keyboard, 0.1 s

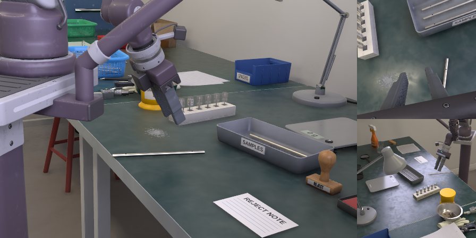R 0 296 987, 35 87 35, 56 11 -82, 36. Camera 373, 1 30 95, 100 -4 0

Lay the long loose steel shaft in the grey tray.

> a6 f3 s11 k2 e4 j1
